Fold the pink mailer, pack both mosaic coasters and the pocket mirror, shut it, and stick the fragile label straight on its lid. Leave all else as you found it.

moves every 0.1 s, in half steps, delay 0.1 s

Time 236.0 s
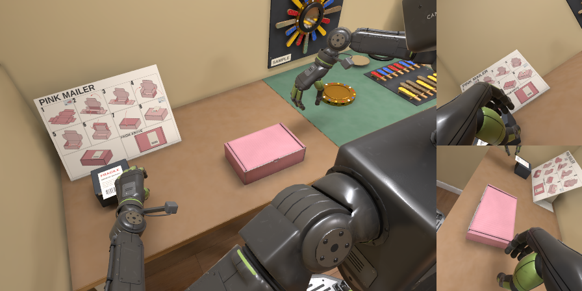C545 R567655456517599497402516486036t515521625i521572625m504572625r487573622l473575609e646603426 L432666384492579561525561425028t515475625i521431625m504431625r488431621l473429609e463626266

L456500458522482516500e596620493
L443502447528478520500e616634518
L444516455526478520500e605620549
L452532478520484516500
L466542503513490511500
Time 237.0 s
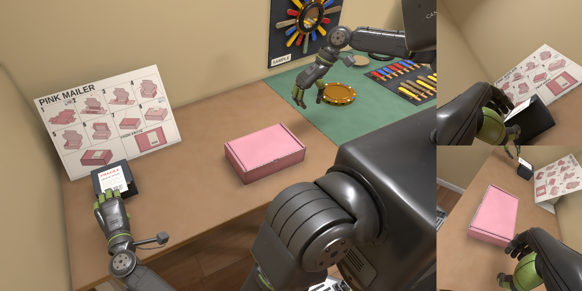C545 R568655457517599498403516483036t515521625i521572625m504572625r487573622l473575609e646603426 L413676375465557574525582448028t515475625i521431625m504431625r488431621l473429609e494665282

hold
hold
hold
L500496500
hold
hold
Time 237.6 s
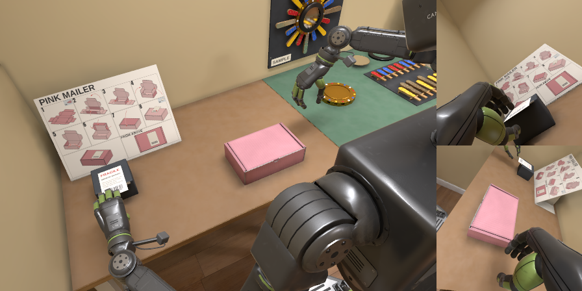C545 R568655457517599498403516483036t515521625i521572625m504572625r487573622l473575609e646603426 L413676375465557574525582448028t515475625i521431625m504431625r488431621l473429609e494665282

L495502514
L489506529
L485506537
L485502537
L485498533
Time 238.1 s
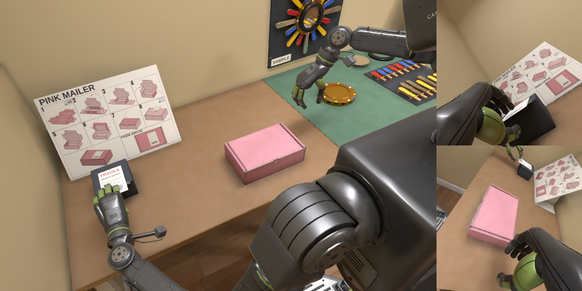C545 R568655457517599498403516483036t515521625i521572625m504572625r487573622l473575609e646603426 L410678382465557574525582448028t515475625i521431625m504431625r488431621l473429609e491665288

L486496527e480494524
L493496515
hold
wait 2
L502498500
Lt500494500i500505500m500505500r500505500l500505500
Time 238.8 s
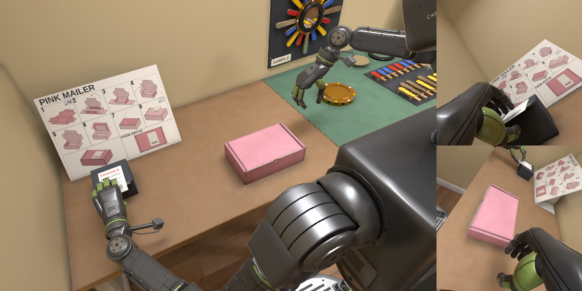C545 R568655457517599498403516483036t515521625i521572625m504572625r487573622l473575609e646603426 L408678387465557574525582448028t515475625i521431625m504431625r488431621l473429609e488664293

hold
Lt500494500i500505500m500505500r500505500l500505500
Lt500495500i500505500m500505500r500505500l500505500
Lt500495500i500505500m500505500r500505500l500505500
Lt500495500i500505500m500505500r500505500l500505500
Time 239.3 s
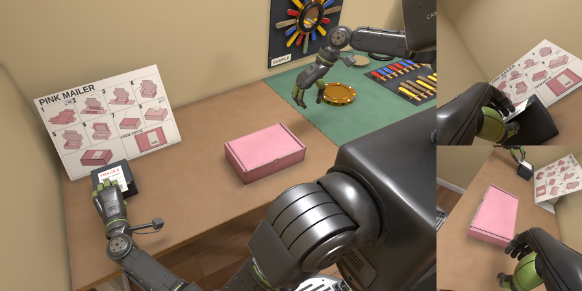C545 R568655457517599498403516483036t515521625i521572625m504572625r487573622l473575609e646603426 L408678387465557574525582448014t515467625i521438625m504438625r488438622l473436609e488664293

Lt500495500i500505500m500505500r500505500l500505500
Lt500495500i500505500m500505500r500505500l500505500
Lt500495500i500501500m500500499r500505500l500505500
Lt500495499i500502499m500502499r500506500l500506500
Lt500493497i500505498m500503498
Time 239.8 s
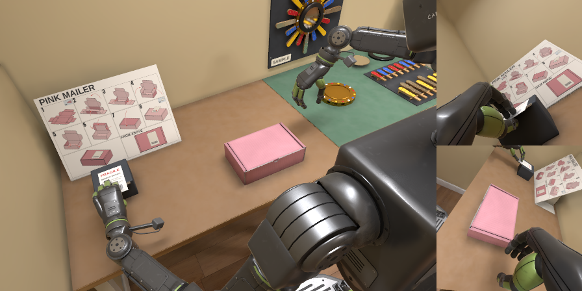C545 R568655457517599498403516483036t515521625i521572625m504572625r487573622l473575609e646603426 L408677387465557574525582448005t515462625i521442626m504441626r488445622l473444609e488664293

Lt500492497i500507498m500504499r500502499
Lr500503499
Lr500503498
Lt501493498i499506498m500503499
Lt501492497
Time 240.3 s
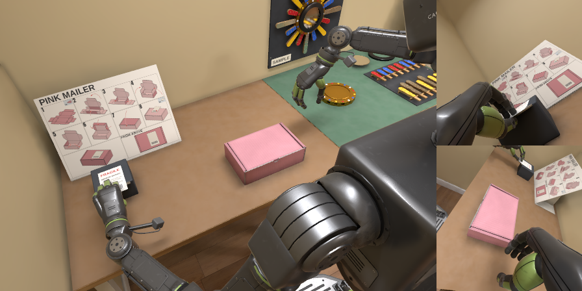C545 R568655457517599498403516483036t515521625i521572625m504572625r487573622l473575609e646603426 L408677387465557574524582449001t515459624i521444625m504443625r487446622l473447609e488664293

Lt501491497i499507498m500504499r501503499
Lt501491497
Lt501490497i500508497
Lt501489496i500509496m500505498r501504498
hold
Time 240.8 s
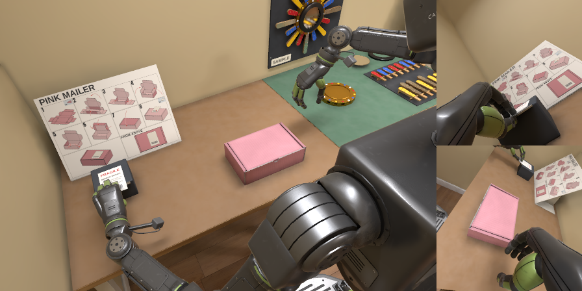C545 R568655457517599498403516483036t515521625i521572625m504572625r487573622l473575609e646603426 L408677387465557575524582449000t515458624i521444626m504443626r487446622l473447609e488664293

hold
L502494496
L505476490
L508456481
L514442475
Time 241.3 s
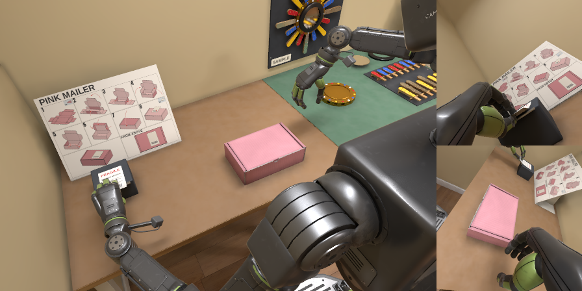C545 R568655457517599498403516483036t515521625i521572625m504572625r487573622l473575609e646603426 L408674386465557574525582448000t515457623i522446625m504445625r488448621l473447609e487664291

L514436477i499507498m500502499r500499501
L512438481e473460442
L521448492e473460448
L539462505e484468457
L566478518
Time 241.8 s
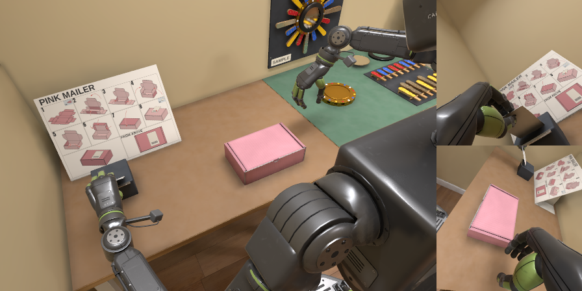C545 R568655457517599498403516483036t515521625i521572625m504572625r487573622l473575609e646603426 L412659381465557574525582448000t515457623i521446625m504445625r488448621l473447609e482655276

L593486532
L614492544
L625494547e457452488
L627496547e465472511
R502498500 L625494547e481500530
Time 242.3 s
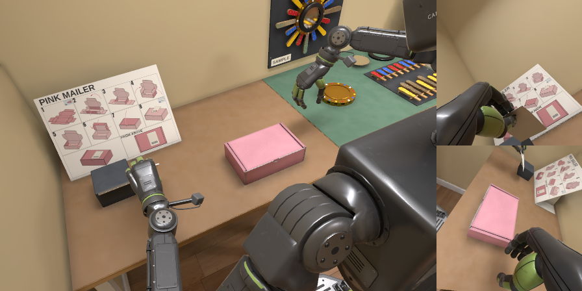C545 R568655457517599498403516483036t515521625i521572625m504572625r487573622l473575609e646603426 L440657392465557574524582448000t515457623i521446625m504445625r488448621l473447609e475645268

L625492547e496524543
L627494547e513546553
L627494547e530558562
L627492547e544564570
L627492549e557568575
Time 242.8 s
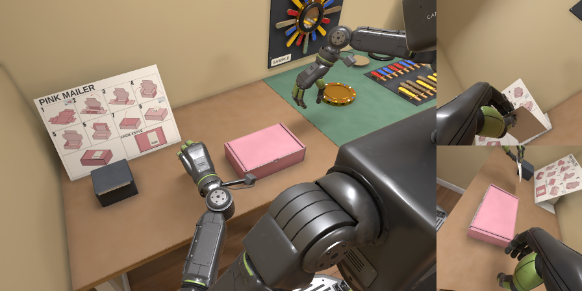C545 R568655457517599498403516483036t515521625i521572625m504572625r487573622l473575609e646603426 L473656405464557574525582449000t515457623i521446625m504445625r488448621l473447609e476652280

L625492549t502491497i499507497m501504499r500501500l500501500e567566578
L625494549e577558579
L625494547500502500500e585548579
L623494547e589540576
L621494545e587528575
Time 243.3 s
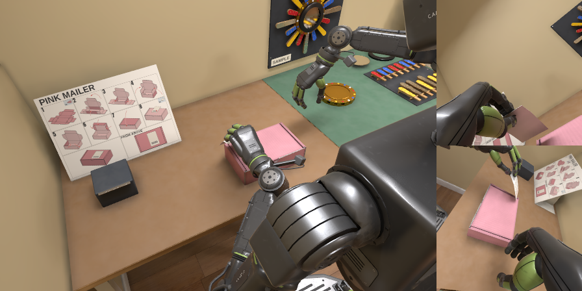C545 R568655457517599498403516483036t515521625i521572625m504572625r487573622l473575609e646603426 L507654418465557574524582448000t515457624i521447625m505446625r488449621l473448609e495669301

L604494539e559512571
L575494527e533502555
L541496514e519500532
L516498503
L502498498
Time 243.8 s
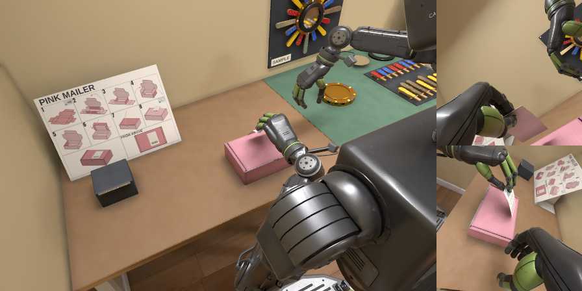C545 R569655457517599498403516483036t515521625i521572625m504572625r487573622l473575609e646603426 L528653427465557574524582448000t515457624i521447625m505446625r488449621l473448609e510672316

hold
hold
hold
hold
L496500496
hold
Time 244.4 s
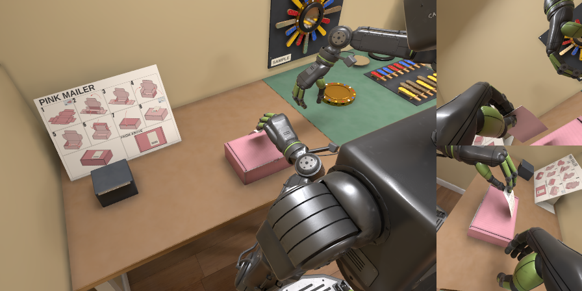C545 R569655457517599498403516483036t515521625i521572625m504572625r487573622l473575609e646603426 L528653427465557574524582448000t515457624i521447625m505446625r488449621l473448609e511672317

hold
hold
R481500490 L500514498
R460504479 L502532498500500498500
R431510466 L503538490
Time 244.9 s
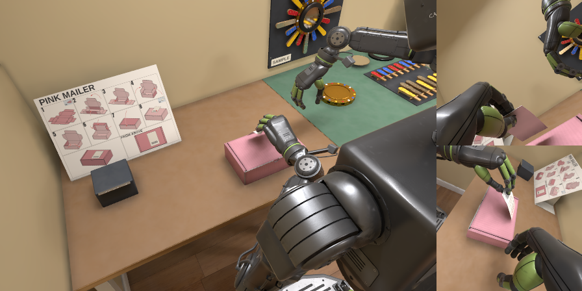C545 R566655456517599498403516483036t515521625i521572625m504572625r487573622l473575609e645603427 L528656427465557574524582448000t515457624i521447625m505446625r488449621l473448609e510672316

R410512454e435502512 L506536479
R395514447500500500500e424504509 L508538475
R391514448e414504506 L508540479
R395518449500500502500 L507538483
R406520454 L505534488
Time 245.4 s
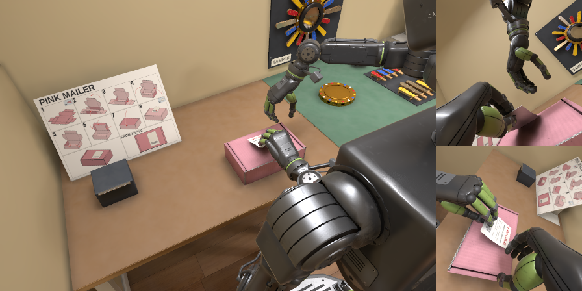C545 R540660444517598498403516483036t515521625i521572625m504572625r487573622l473575609e628605429 L530667422466557574525582448000t515457624i521447625m505446625r488449621l473448609e511673310

R429532464 L503520494
R453544474
R477548486 L502498498
R491542493
R502534498
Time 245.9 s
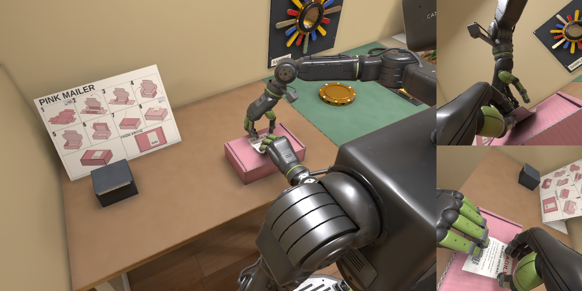C545 R526670438517599497403516483036t515521625i521572625m504572625r487573622l473575609e613610427 L530671421466557574525582448000t515457624i521447625m505446625r488449621l473448609e511673308

R502526498e496508498
R502514498
hold
Ri500502501
Ri500503501m500503502 Lt502490497m500504498
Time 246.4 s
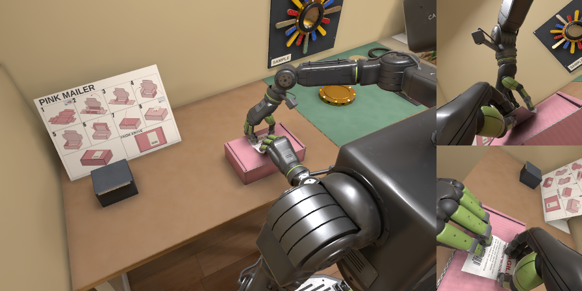C545 R526674438515599498403515483034t515521625i521570625m504570624r487573622l473575609e612612427 L530671421466557574525582448000t515457624i521447625m505446625r488449621l473448609e511673308

Rm500504502
hold
Ri500504501m500505502
L502498500
hold
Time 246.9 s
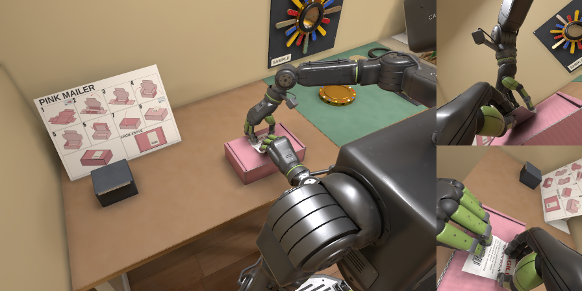C545 R526674438515599498403515483034t515521625i521571625m504570625r487573622l473575609e612612427 L530671421466557574525582448000t515457624i521446625m505446625r488449621l473448609e511673308

Ri500505500m500506502
hold
Ri500505501
Rm500507503 Lt501495499i500504499m500502499
Lt501500500i500501500m500501500
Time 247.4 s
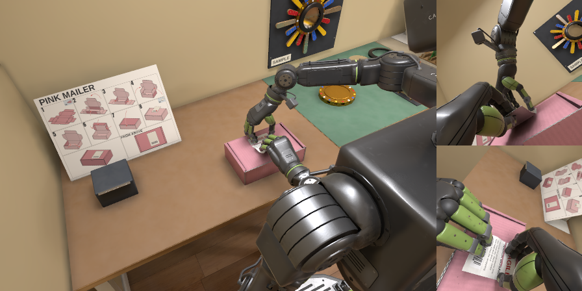C545 R526674438515599498403515483035t515521625i521572625m504571625r487573622l473575609e612612427 L530671421466557574525582448000t515457624i521447625m505446625r488449621l473448609e511673308

Lt500502500i500498500m500498500r500498500l500498500
Rm499507502 Lt500504500i500496500m500495500r500495500l500495500
Ri501503500m499508502 Lt500512500i500488500m500489500r500492500l499487500
Lt501516499m500490500r500487500l500486500
Lt501516499l499489500
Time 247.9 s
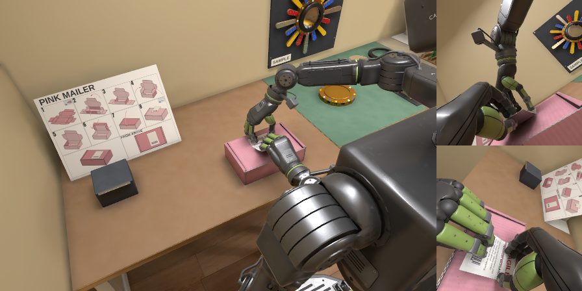C545 R526674438515599498403515483036t515521625i521573626m504571625r487573622l473575609e612612427 L531671421466557574525582448012t514465624i521439625m504438625r488443621l473440609e511673308

Lt501511499l500494500
Rm499509503 Lt501507499r499497500
Lt501503500
L507496485t501501500
Ri500502500 L513496471t501499501
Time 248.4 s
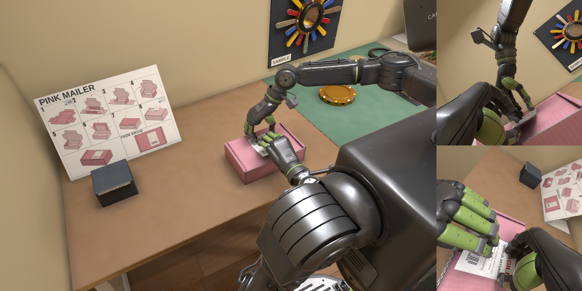C545 R526674438515599498403515483036t515521625i521573625m504571625r487573622l473575609e612612427 L530671422465557574525582448029t515478623i521434625m504434625r487433621l473431609e511673308

Rm500510503 L506494459496500498500t501498500
L488492459490500495500t500498500
L461492463483500491500t500498500
L431492470477500490500t499498500
Ri499500501m499509503 L418496483479502492500t499498500
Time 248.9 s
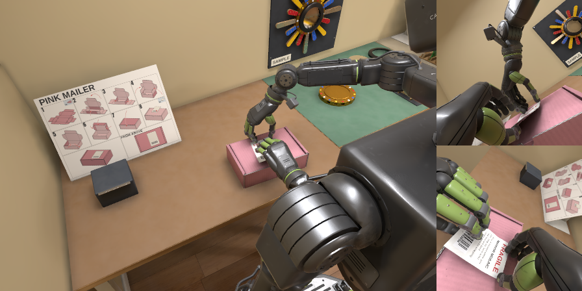C545 R526674438515599498403514483038t515521625i521574625m504573625r487573622l473575609e612612427 L526670413468565569528576441026t516475624i521434625m504434625r487433621l473431609e508673302

L422504501488502495500t499498500
Ri499499501 L441514509494500497500t499498501
Ri500499500 L468522507
L488526503
L498528500
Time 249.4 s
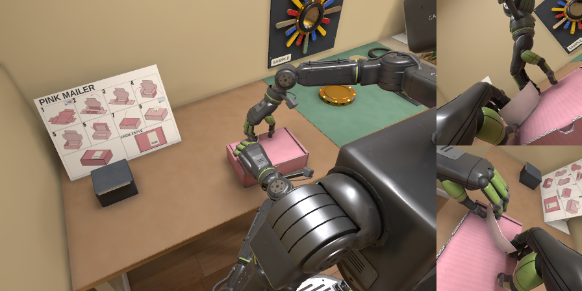C545 R526673438515599498403514483037t515521625i521573626m504573626r487573622l473575609e612612427 L511673413472572563530569435022t515471624i521434625m504434625r487433621l473431609e496669299

L500528500
Lt499508502
Ri500499499m500507502 Lt500513503
Lt500516503
Lt500519503
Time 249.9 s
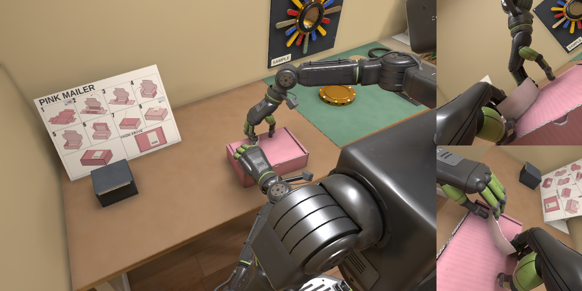C545 R526673438515599498402514483037t515521625i521572625m504574626r487573622l473575609e612612427 L511675412472572564530570435013t515462622i521434625m504434625r487433621l473431609e497669298

Ri500501500m500506502 L498514504t500521504
R502502498498502500500t500504499m500501500r500497500l500496500 Lt500522504
R497486492498508504500t500509498i500498500m500498500 Lt500524504
R493474487501518508500t501515497i500494499m501496499r500497500 Lt500525504
R490470483503526510500t501516496i500492499m501494499 Lt500527504
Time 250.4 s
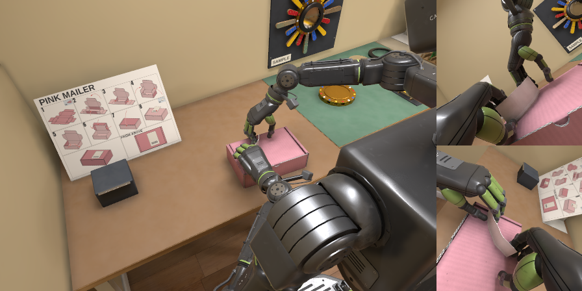C545 R525672436512599497402512487031t515527624i521571625m504573626r487570622l473572609e614612427 L511675412472571564530570435015t515464622i521434625m504434625r487433621l473431609e497669298

R492478477503530512500t501513497i500493499m500495499 Lt500528504
R492482475505534512500t499493502i500502501m499500500 Lt500529504
R492488473505534512500t499486503m500500501 Lt500529503
R494492474503530512500t499486503 Lt501530503
R494494476501528510500 Lt501531503
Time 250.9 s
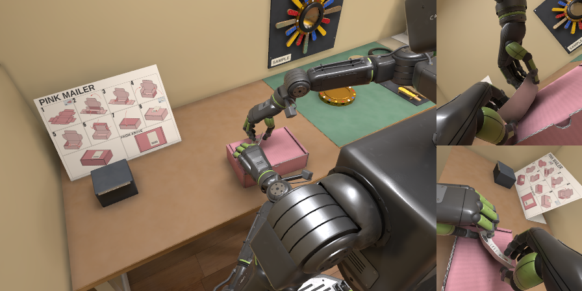C545 R522667430502600500401502516025t515529624i521568625m504569625r487569622l473571609e620609428 L511675413471571564530570436017t515466622i521434625m504434625r487433621l473431609e497669298

R494498476501528508500e502502500 Lt501531503
R492500479503526508500e498508498 Lt501532503
R492500481503522508500 Lt501533503
R495500484501516506500 Lt501533502
R497500494500508502500 Lt500534502
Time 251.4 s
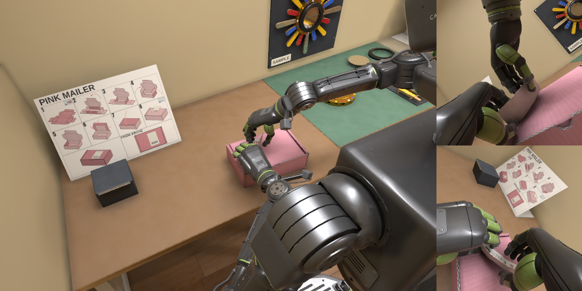C545 R520667424494600502408494538029t515525624i521569625m504569626r487569622l473571609e620611428 L511674413471571564530571436018t516467623i521434625m504434625r487433621l473431609e497669298

Lt500535502
R500498502 Lt500536502
R500498500
R502498498502500504500t500505500i500496500m500494499r500495500l500495500 Lt500537501
R504496498507500509500 Lt500538501
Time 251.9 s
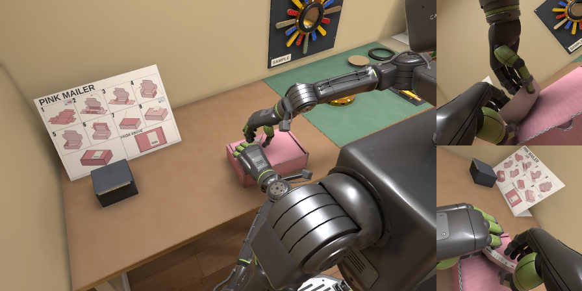C545 R520667424493600503409493540029t515525624i521569625m504569626r487569622l473571609e620612427 L511674413471571565530571436019t515468623i521434625m504434625r487433621l473431609e497669298

R508496495509500515500i500495500m500495500r500495500l500495500
R508494495511500515500t500504500i500495500m500496500r500495500l500494500 Lt500539500
R506496495509500511500t500503500i500495500m500496500r500495500l500494500 Lt500538500
R502498498505500506500t500503500i500495500m500495500r500495500l500494500
Rt500504500i500495500m500495500r500495500l500494500 Lt501537501
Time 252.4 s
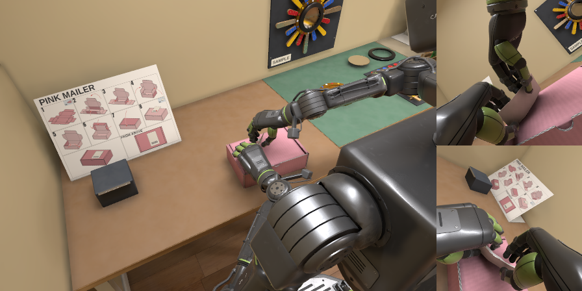C545 R522666423483598511410480539014t515532624i521561625m504560625r487561622l472562609e625616427 L510674413471571565530571436020t515469623i521434625m504434625r487433621l473431609e497669298

Rt500504500i500495500m500495500r500495500l500494500 Lt501536501
Rt500504500i500495500m500495500r500495500l500494500
Rt500504500i500495500m500495500r500495500
Rt500504500i500495500m500495500r500495500 Lt501535501
Rt500504500i500496500
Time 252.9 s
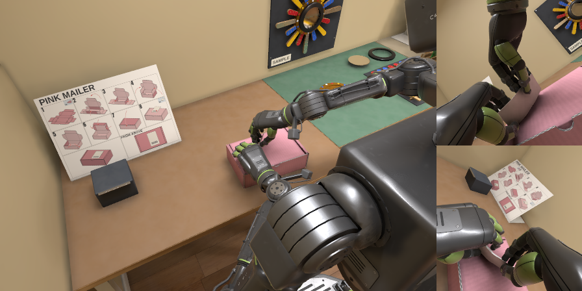C545 R521666423482598511410479539001t515537624i521554626m504553625r487553622l472554610e625617427 L510674413471571565530571436020t516469623i521434625m504434625r487433621l473431609e497669298

Rt500504500l500499500
Rr500498500l500498500 Lt501535501
Rt500505498i500496498m500498499r500496500l500496500
Rt500509496i499493497m500497498
Rt501510496 L504518498
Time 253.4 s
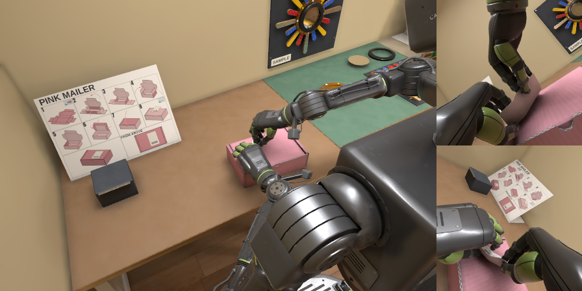C545 R521666423482598511410480539000t516539625i521552626m504551626r487549622l472551610e625617427 L510674413471571565530571436020t516469623i521434625m504434625r487433621l473431609e497669298

Rt500511497i499493498 L504508496
Rt500510497 L499500494
Rm500497499 L491496489
Rt500510496i500492497 L482496482t498528500
Rt500511496 L472496476t495524500
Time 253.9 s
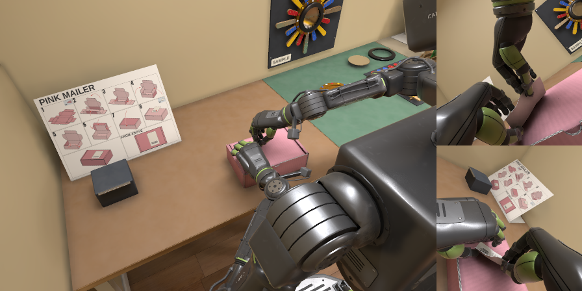C545 R521666423482598511410480539000t516540624i521552626m504550625r487547622l472549610e625617427 L509672412472571564530570435031t521480625i521434625m504434625r487433621l473431609e495668298

Rt499512495i499491496 L466498477t491518500
Rt497512495i498490496 L466498477t491513500
Rt493512495m500498499 L472500480t485508500
Rt491510496i499488496 L483502485t483505500
Lt480504500
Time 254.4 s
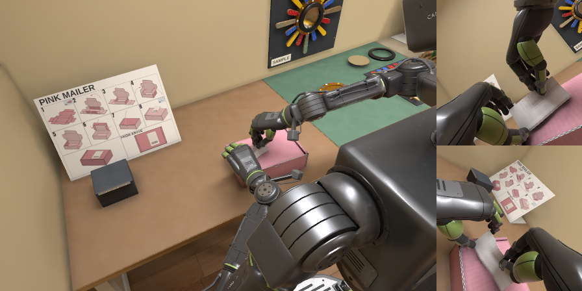C545 R521667422482598510410480538000t522543623i520553626m504547624r487547622l472549610e625617426 L503670408473572564531570435036t528485625i521434625m504434625r487433621l473431609e489665294

Lt479502499
Rt490510496i499487495 Lt479501499
R502492500t497507497i499490496 L510498501t492494499
R500486500t498505499i500492497 L529494509500502502500t500492499
R504478500503494506500m501496498 L541486510502502502500t505491500
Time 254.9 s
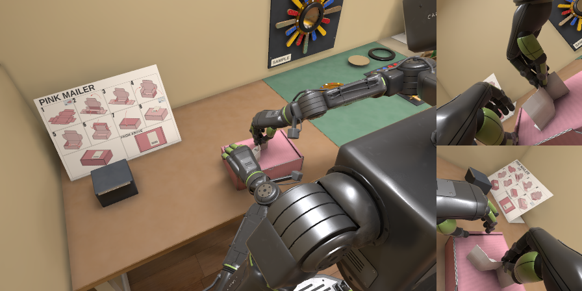C545 R521665423483598511410480539000t514543623i520551626m504549625r487547622l472549610e625617427 L503670408472572563530569435033t507482625i521434625m504434625r487433621l473431609e489665293

R508474499503486514500t499505498 L541480508502502502500t507493500
R514476503504480520500 L536476503502504502500
R515480507504474526500 L528474499t504498500
R517486509501470530500 L526476498504502500500
R517494513499468530500t500507498 L526480498504502500500
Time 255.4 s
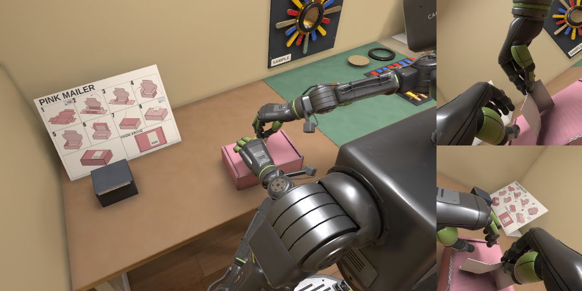C545 R523659424465593510410464522000t514542623i522550626m505548624r487547622l472549610e634616426 L512665410472571565528571435024t514473625i521434625m504434625r487433621l473431609e494668298

R519498512497468532500t500508497m500496498 L524484500502502502500
R517498515497468534500t500509497i498492497 L526484502502504502500
R517496515497468532500t500510496m500495497 L528486501
R518494516497468532500i499491496e485454511 L528488501502502500500
R515494515495466533500t501509497e480486506 L528488503504502502500
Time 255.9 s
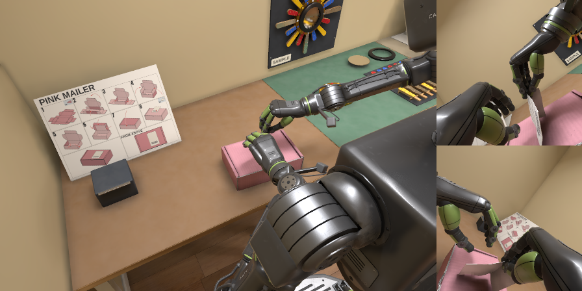C545 R527658428438578494421438498000t514542623i521551626m504548624r487547622l472549610e643608427 L520661410473569567526572436024t515473625i521434625m504434625r487433621l473431609e497669300

R515498511495466533500i499491496e476510502 L529490505
R515498509497468530500e468518503 L527490506502504500500
R513498509496474526500 L524494504502504500500
R509496505498480518500 L516494503
Rt501507498i499492497
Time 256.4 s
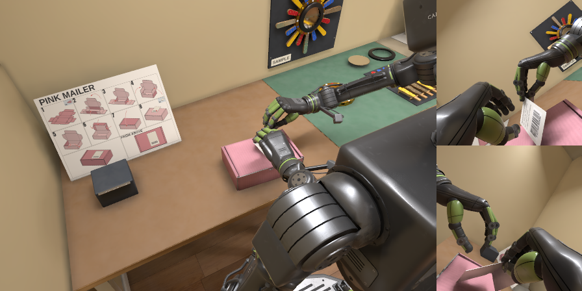C545 R530657431424559473444419482000t514542623i521551625m504548624r487547622l472549610e636609428 L527659412474567569524574437024t515473625i521434625m504434625r487433621l473431609e502671304

R500496498500498502500t501505499i500493498m501496498 L502498498
hold
hold
hold
hold
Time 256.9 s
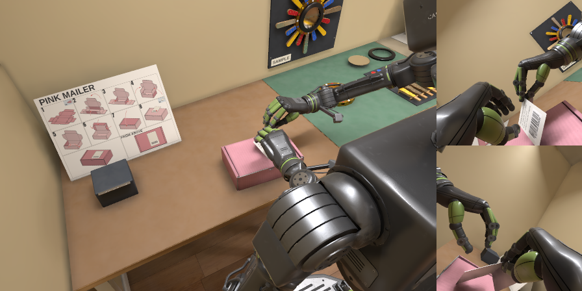C545 R530657431423558471446418480000t515542624i522550626m505548624r487547622l472549610e635610428 L527659412474567569524574437024t515473625i521434625m504434625r487433621l473431609e503672304

R498498496
hold
hold
hold
R498482502496502502500t501506498i499494498m500496497 L499498494514500499500t500503500i500497500m500497500r500497500l500497500
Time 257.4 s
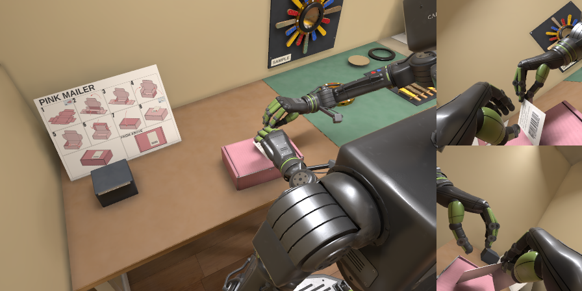C545 R530657431423558471446418480000t515541624i522550626m505548624r487547622l472549610e635610428 L527659412474567569524574437024t515473625i521434625m504434625r487433621l473431609e503672304

R499470506490504505500 L499496490526500496500
R499474510479508508500 L501496484537498493500
R501486510467514513500 L500496482547498490500
R501494510457518516500t502507498 L505498484551498489500
R501496512453518518500 L505498486549498490500
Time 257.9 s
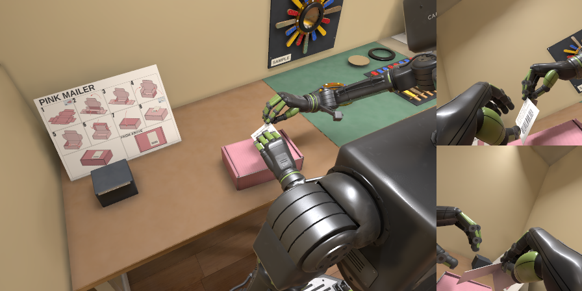C545 R529652434417545468452412501000t515542624i522550626m504547624r487547622l472549610e636613427 L527658410477544586529588463030t515476625i521431625m504431625r487430621l473428609e503671296

R501498512453518518500 L503496488541500492500
R501500510453520516500e507544483 L501496490534500493500
R501498506459518514500e505536486 L501496492520500496500
R500496504469514513500
R500498500483508508500
